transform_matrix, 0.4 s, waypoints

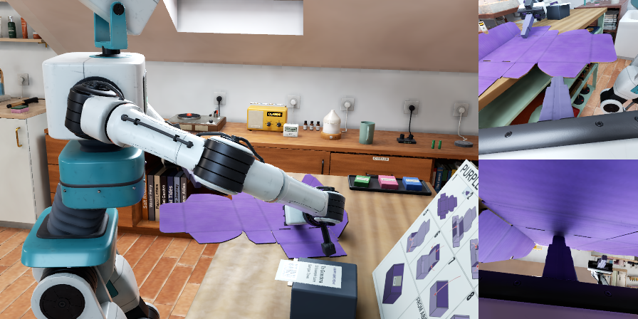R 522 -85 859, 1 88 -47, -100 1 -1, 0. L 288 217 863, 28 -90 -34, -95 -30 1, 0. Base. Camera 177 -1194 1350, 16 95 -28, 99 -16 2
right matrix: 0.007 -1.000 0.014 0.522 -0.475 0.009 0.880 -0.085 -0.880 -0.013 -0.475 0.859; gripper: 0.000
left matrix: 0.105 -0.954 0.280 0.288 -0.318 -0.299 -0.900 0.217 0.942 0.006 -0.335 0.863; gripper: 0.000
base: 0.000 0.000 0.000

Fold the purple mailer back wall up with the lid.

right matrix: -0.001 -1.000 0.007 0.520 -0.501 0.007 0.866 -0.088 -0.866 -0.002 -0.501 0.845
left matrix: 0.097 -0.954 0.282 0.284 -0.293 -0.298 -0.908 0.202 0.951 0.005 -0.309 0.808
